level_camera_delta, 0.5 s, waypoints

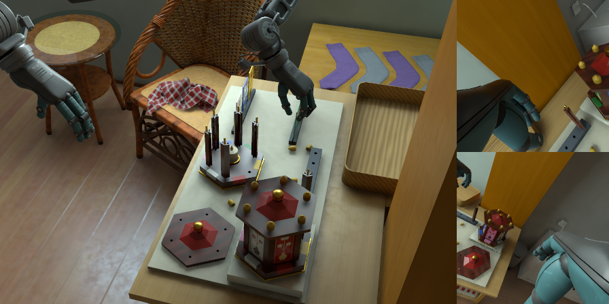R -330 678 820, 0 100 -1, 90 0 -43, 96, tips 15 -12 123, 21 106 124, 4 106 125, -13 107 122. L 167 869 1079, 9 100 0, -82 7 56, 19, tips 15 -30 124, 24 -63 125, 6 -63 125, -10 -41 66. Base. Camera 1165, 0 68 73, 100 1 0

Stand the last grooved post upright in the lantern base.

R500500500t500500500 L539489431496581502499t500500500i500500500m500500500r500500500 B500500500
